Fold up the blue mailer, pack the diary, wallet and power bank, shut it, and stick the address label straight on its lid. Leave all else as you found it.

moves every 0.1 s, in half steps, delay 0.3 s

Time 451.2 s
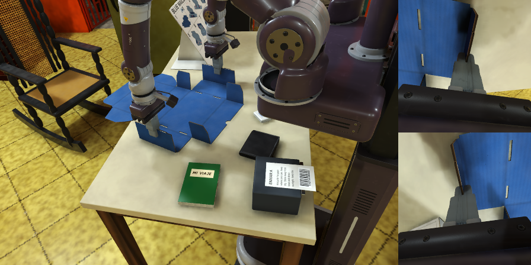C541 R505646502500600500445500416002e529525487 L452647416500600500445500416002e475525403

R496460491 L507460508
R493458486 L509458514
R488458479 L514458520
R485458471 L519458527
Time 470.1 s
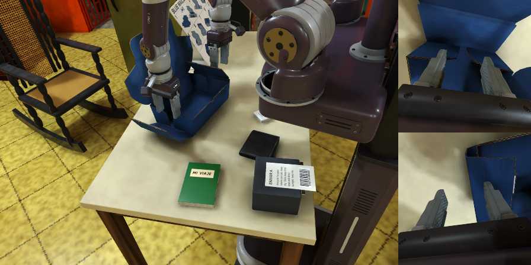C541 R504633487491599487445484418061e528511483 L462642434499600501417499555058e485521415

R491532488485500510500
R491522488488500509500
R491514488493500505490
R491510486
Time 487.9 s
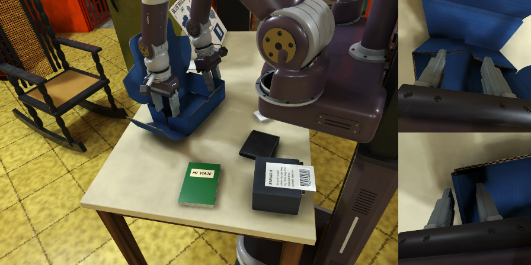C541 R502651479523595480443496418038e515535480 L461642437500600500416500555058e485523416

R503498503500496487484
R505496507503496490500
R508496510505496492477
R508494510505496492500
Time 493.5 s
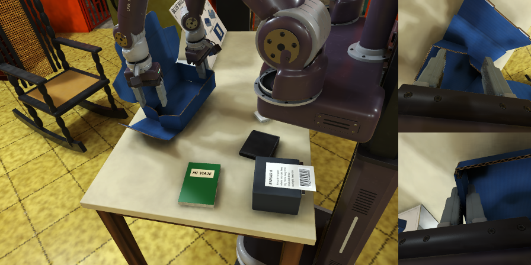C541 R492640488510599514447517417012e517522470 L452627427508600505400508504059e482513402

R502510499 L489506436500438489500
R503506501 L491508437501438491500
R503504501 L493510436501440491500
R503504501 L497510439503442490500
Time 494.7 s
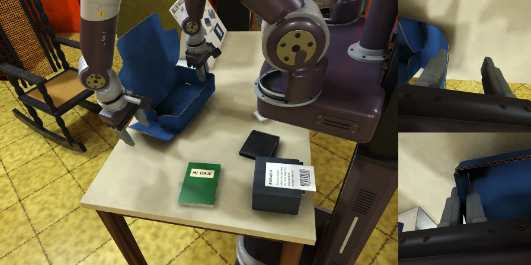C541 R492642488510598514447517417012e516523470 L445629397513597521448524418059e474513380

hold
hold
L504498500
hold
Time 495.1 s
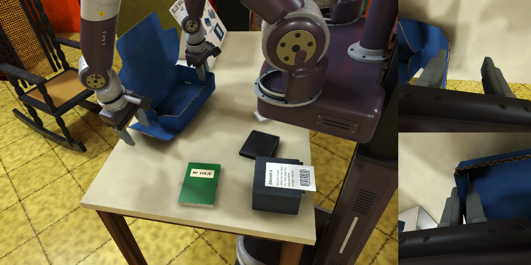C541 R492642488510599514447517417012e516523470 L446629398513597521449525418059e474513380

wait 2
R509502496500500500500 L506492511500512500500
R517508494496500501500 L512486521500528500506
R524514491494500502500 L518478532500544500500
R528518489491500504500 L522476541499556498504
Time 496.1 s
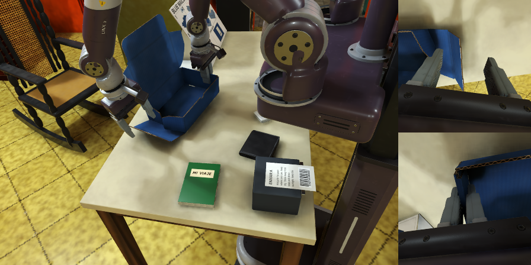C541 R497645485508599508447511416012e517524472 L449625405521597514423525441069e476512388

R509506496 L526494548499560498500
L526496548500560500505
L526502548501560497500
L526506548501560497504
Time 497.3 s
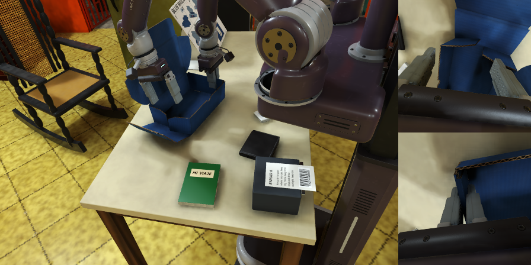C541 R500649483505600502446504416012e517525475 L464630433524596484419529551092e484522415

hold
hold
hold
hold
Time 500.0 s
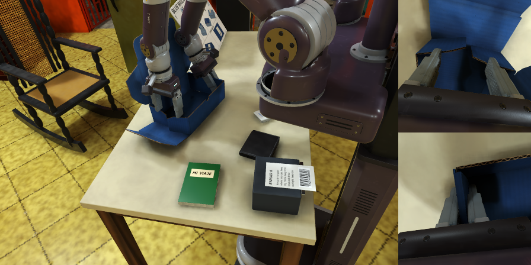C541 R503654482542589479448504415016e513545480 L462642436500600499415501553073e485523416

R506526498499498492500 L496512501500500500497
R507526497
R507528497 L496510501500500500497
hold
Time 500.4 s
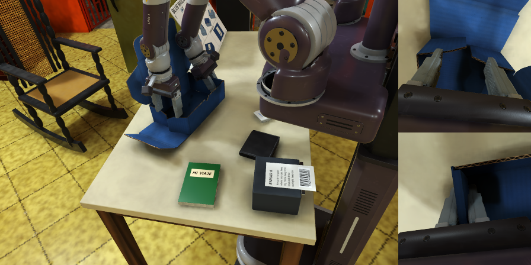C541 R503656482539590481448504415016e513545480 L462642436500600500415500553068e485523416

R509526496 L494510502500500500497
R509526496
L494510502501500502497
hold
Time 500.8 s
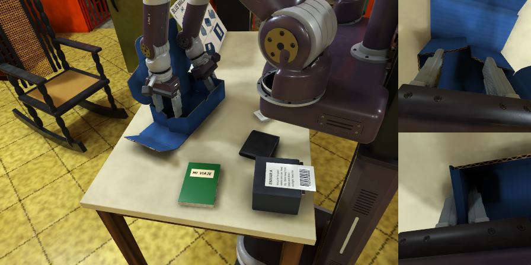C541 R502656482537591482448504415016e513545480 L462642436501600499415501553063e485523416

hold
R511526496494498483525
hold
hold
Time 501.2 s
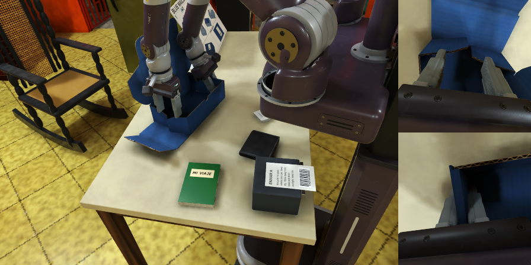C541 R502657482537591482448504415015e513545480 L462643436500600499415501553060e485523416

R511522494
hold
hold
R511520494
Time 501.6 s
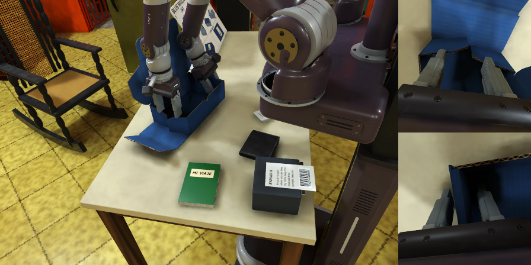C541 R502657482536592483448505415040e513545479 L462643436500600499415501553060e485523416

R511508494491498486500
R506492493490500491500
R501468497494502502500 L493510503503502501500
R495452504502502516500 L498510501
R495462504505502513500
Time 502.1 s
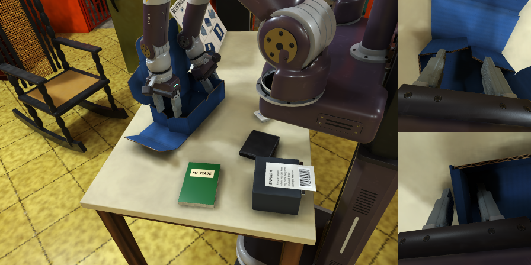C541 R502656482536591481448503415040e513544480 L462643436500600499415501553060e485523416

hold
hold
hold
hold
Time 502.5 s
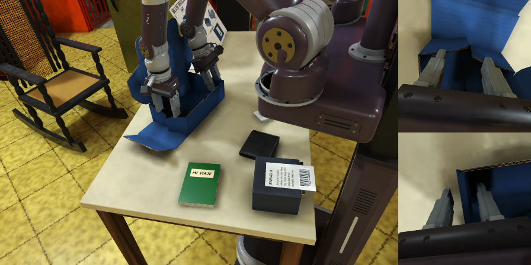C541 R502649482528594483446501416040e515534480 L461643436501600499415501553060e485523416

hold
R491474505507502512500
R480450514516504526500
R473444519523502528500
R471452519527500522500
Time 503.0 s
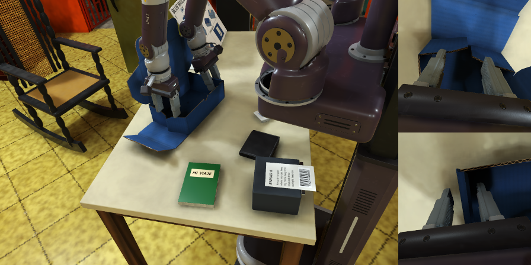C541 R501649483528594483446501416040e516532479 L461643436501600499415501553060e485523416

R472464517529498515500
R476478511527498509460
R485490506522500500500
R492500501515500494500
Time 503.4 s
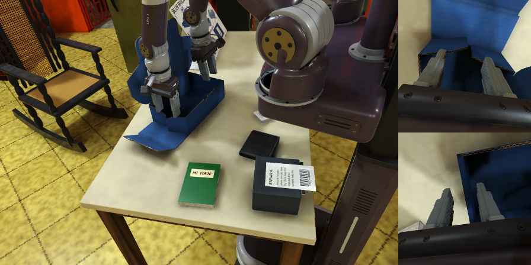C541 R495638487510600500445506417040e520519474 L461643437501600499416501554060e485523416

R496504500
R500508500
R502510499
R502512499 L502506499
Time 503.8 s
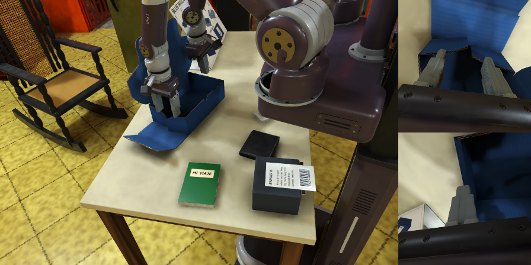C541 R492636488510599514445517418000e518519470 L461643437501600499416501554060e485523416

R502514499 L502492499
R502516499 L499474498500498500500
R502514499 L490460497502492499500
R502514499 L483454496502484499500
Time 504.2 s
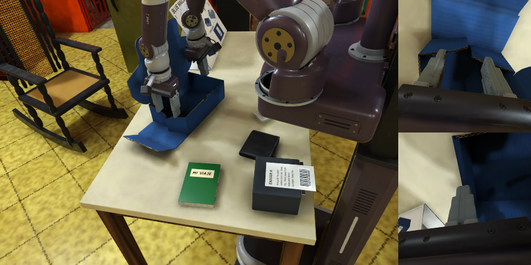C541 R492639488510598514446517418000e518521470 L461642436501600499416501554060e485522416

R502520499 L474456488502466495500
R504524500 L467460480501450491500
R504526500 L465466468502442489500
R504528500 L466470459502440489500
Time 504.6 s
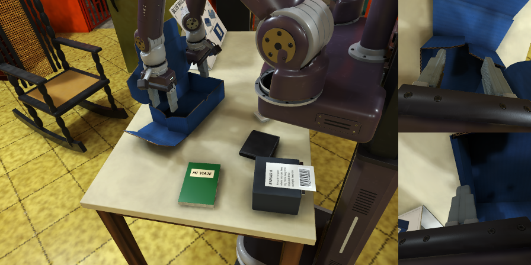C541 R492640488509598514445517418000e517522470 L459634436501600500411501546060e485516412

L469478452502438489500
R504530500 L472486447502440489500
L476496443502440489500
R499500503500500500510 L502502512499510503500
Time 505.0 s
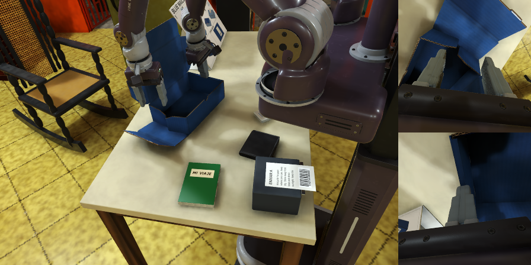C541 R492640488510598515445518418000e517523470 L452627428508600504400508504060e481513403

R499500503500500500505
hold
hold
hold
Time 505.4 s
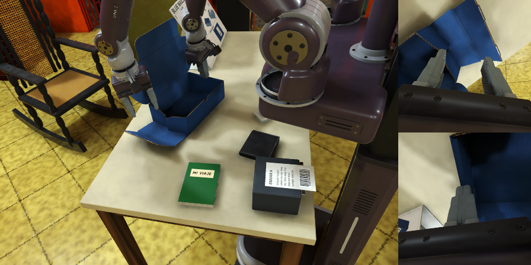C541 R492640488510598515445518418010e517522470 L449626424510599507401511489060e480513401

hold
L503500501
hold
R504504499 L504500500500498500496
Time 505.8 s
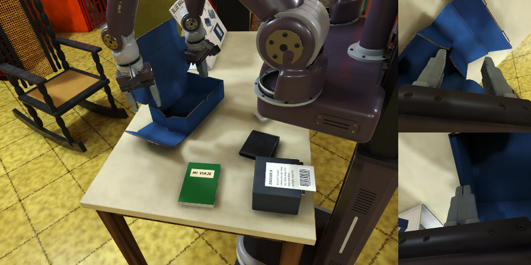C541 R491640488510598515445518418000e517522470 L450626425510599506401510491060e481513401

R504508499 L508504505498488501500
R504510499 L512510510498474501494
R504512500 L519518516496458501500
L522522519495448504496
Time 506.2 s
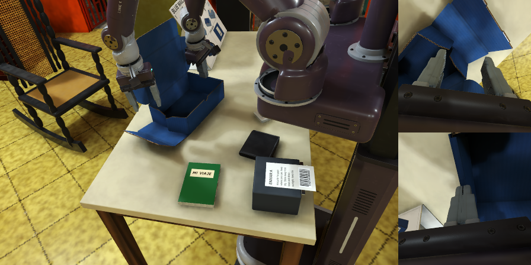C541 R491640488509598515445518418000e517522470 L450626425510599506401510489056e481513402

L523522521493444505500
L520522520495444504496
L518526519495444504500
L515528518495446504500
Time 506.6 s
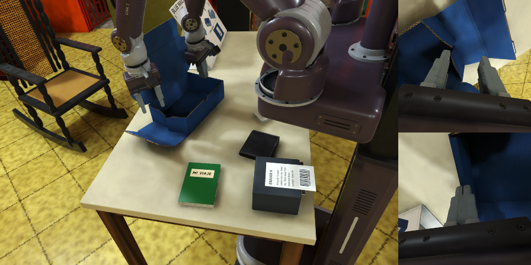C541 R491640488510598515445518418000e517522470 L454631428506600505410507458048e482515406

L513530517495450504500
L510530515497460503500
L510532509498478501500
L509532507
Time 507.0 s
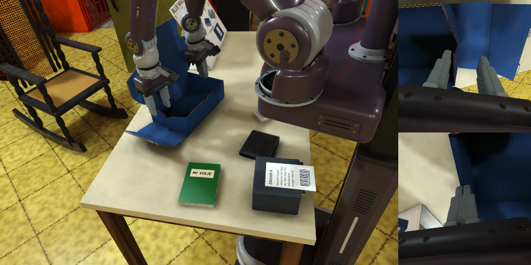C541 R491640488510598515445518418000e517522470 L457637432501600501434502425044e484519412

L507534506
L504532505
L503526503
L506518504
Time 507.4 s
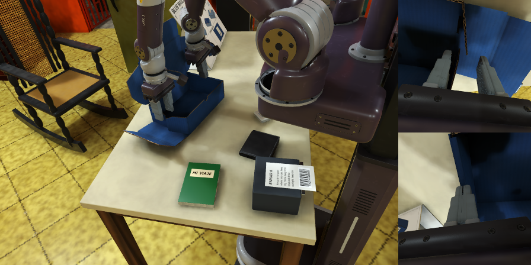C541 R491640488510598515445518418000e517522470 L459644434500600500445500416044e483525415

L513510517
L519504529
L523498534
L523496532
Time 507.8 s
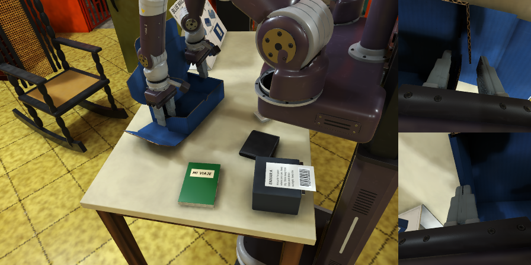C541 R491640488510598515445518418000e517522470 L460649435500600500445500416044e483528417

L515496524
L509492514
L501478502
L496460489
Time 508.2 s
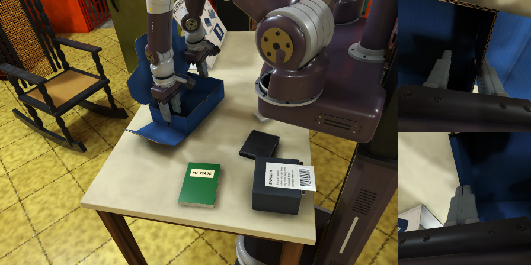C541 R491640488510598515445518418000e517522470 L464649442500600500445500416044e486529421

L490432467
L485412448502500499500
L478416429505500496500
L468434416508500493506
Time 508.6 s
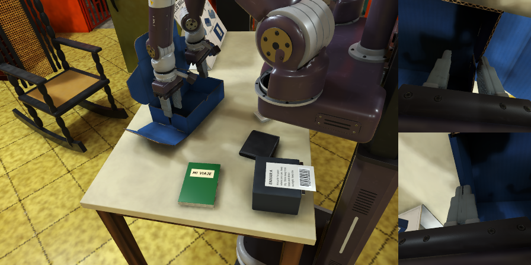C541 R491640488510598515445518418000e517522470 L464643441500600500445500416044e487521417

L460466404511500489500
L453494396513500489511
L449508393515500488500
L451510397515500490514
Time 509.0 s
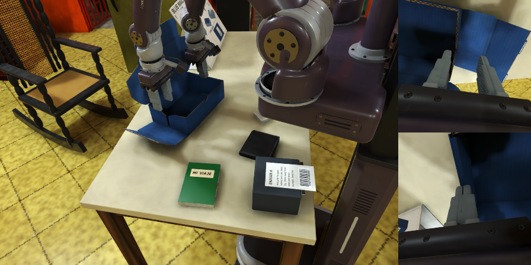C541 R491640488510598515445518418000e517523470 L458627425503600506445507417044e484509401

L462510416512500491500
L474506441507500495500
L487502471
L497500493500500500500
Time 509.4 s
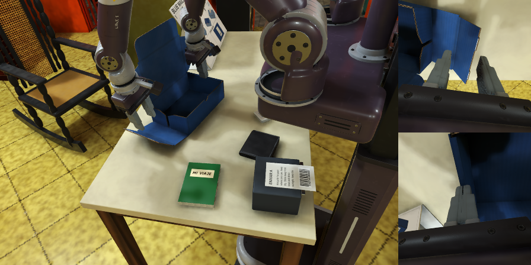C541 R491640488510598515445518418000e517522470 L448628404512598518447522418058e475513384

L503500501
hold
hold
hold
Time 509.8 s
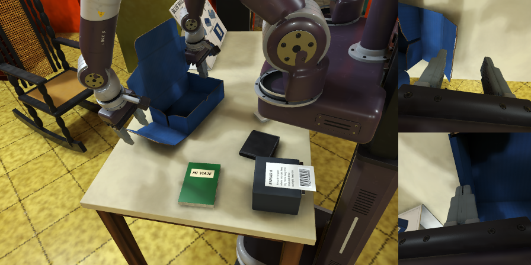C541 R491640488510598515445518418000e517522470 L445629398514597521447525419058e474514381

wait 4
L488530496505500496496
L477560489509500495492
L485576493512500493500
L498574501514500493500
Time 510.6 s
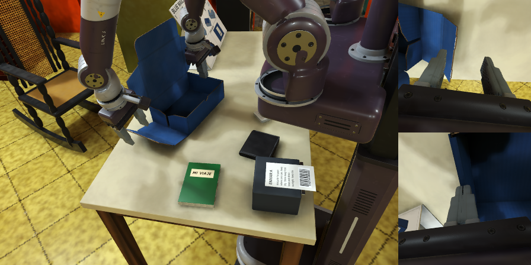C541 R491640488509598515445518418000e517523470 L444631398515597522447526419054e472517380

L508560510511498494500
L510542515506498498500
L515522524
L519504529501500502504
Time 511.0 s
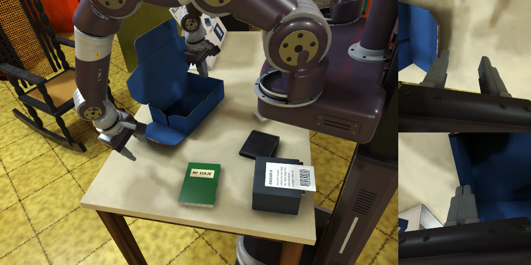C541 R491640488510598515445518418000e517522470 L442647398520593530449536422050e465532377

L523486532497500503500
L520472531489500506500
L521462533485500510500
L524454536483500511506
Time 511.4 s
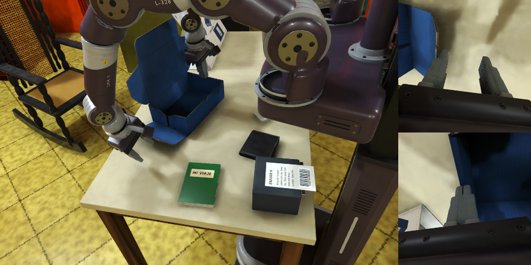C541 R491640488510598515445518418000e517522470 L446648403519593530449536422054e466532381

L533448548486500509500
L543448563491500505500
L550458575493500503500
L551474579493502503500
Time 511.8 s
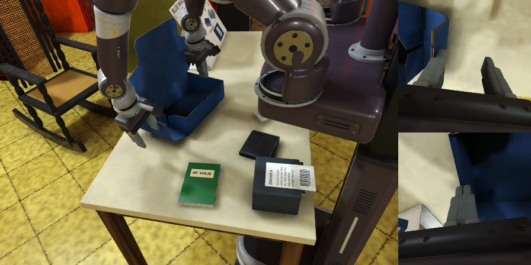C541 R491640488510598515445518418000e517522470 L451639411512597519447523418060e473520391

L548490576495502504500
L544506567
L531526544503500497500
L518540525508500493505
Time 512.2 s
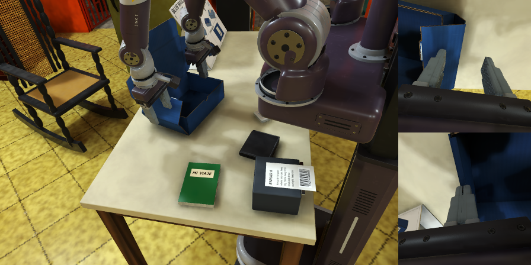C541 R491640488510598515445518418000e517522470 L461633427509599514446516417060e483514403

L510540515514500491500
L508532510515500490500
L508520510512500493500
L509512512507500495491
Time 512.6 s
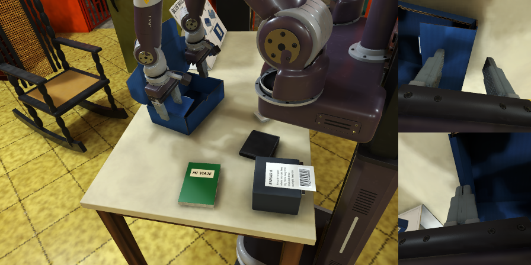C541 R491640488510598515445518418000e517522470 L466640434512597519447522418065e482520407

L509508512
L509510512499502498490
L509516507492502496500
L511522502486500492505
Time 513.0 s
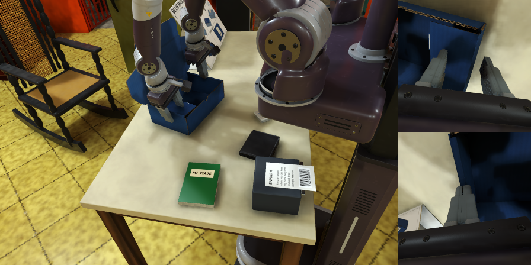C541 R491640488510598515445518418000e517522470 L467643437516596525448529419056e481524407

L513526500479500489500
L511528496472502489500
L512528491471504492500
L511524489471504492496
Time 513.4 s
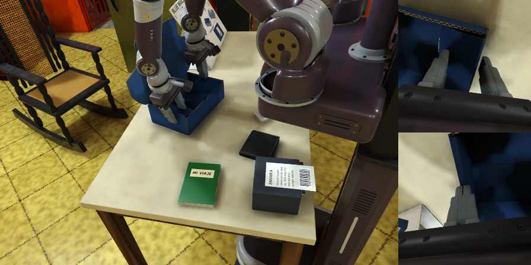C541 R491640488510598515445518418000e517522470 L469647437521596515449524417051e480528412

L510520488473504491500
L508516488473504491494
L505510492478504491500
L506504493482504492496
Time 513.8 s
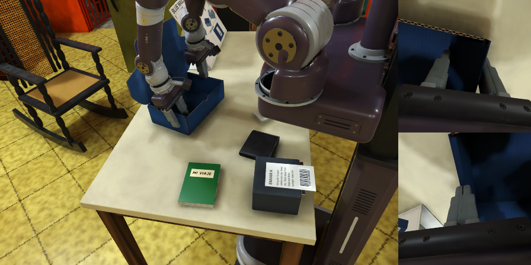C541 R491640488510598515445518418000e517522470 L471652435528596494448510415047e480535418

L504500492485504493500
L504498492485504493492
L501496491488504496500
L497494493490504497490
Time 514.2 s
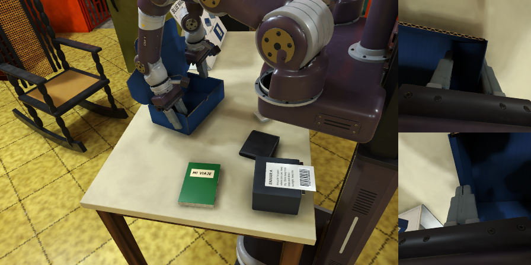C541 R491640488510598515445518418000e517522470 L472653433534592479446501416038e480541422

L496494491489504500490
L497496493488506502490
L498498494492504501500
hold
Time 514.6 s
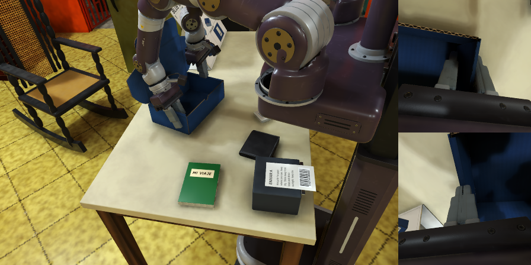C541 R492640488510598515445518418000e517522470 L471652432535589472444496417024e480543422

L502498499
L502498499496504500491
L502498499496504500491
L503500501494502502493
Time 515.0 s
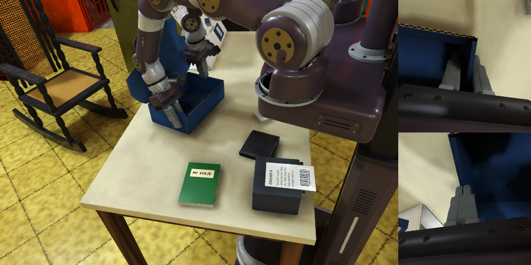C541 R492640488510598515445518418000e517522470 L471652431535589471444495417018e479543422

L503500501494502502493
L503500501494504502493
hold
hold
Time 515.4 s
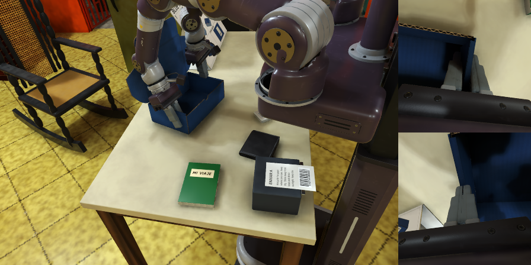C541 R492640488510598516445518418000e517522470 L471652431535589471444496417014e479543422

hold
hold
hold
hold
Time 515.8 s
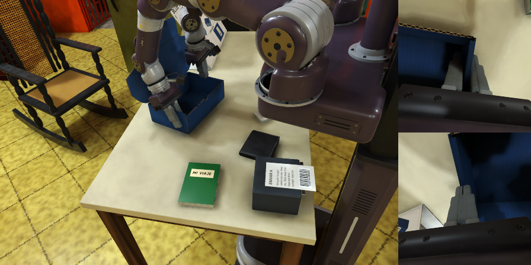C541 R492640488510598516445518418000e517522470 L471652431535589471444495417013e479543422

hold
hold
L505508502496502500507
L505516502497502499500
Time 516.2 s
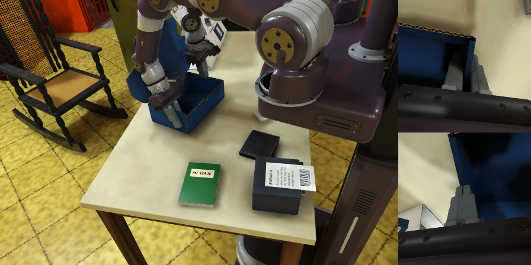C541 R492640488510598516445518418000e517522470 L471652431535589471444495417013e479543422

L505520502
L503522503498502501507
L503528503
L505528502
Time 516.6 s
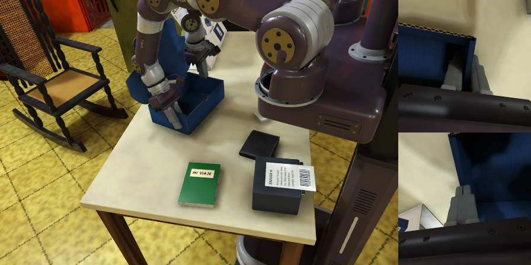C541 R491640488510598516446518418000e517523470 L471653431536589471444496417015e479545422

L507524502
L507524502
L509524501
L509526501492502495500
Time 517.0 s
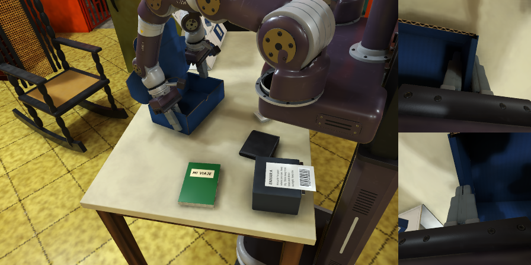C541 R491640488509598516445518418000e517523470 L470656431534590473444496417015e479546422

L511528500
L511528500
hold
L511526500490500491507
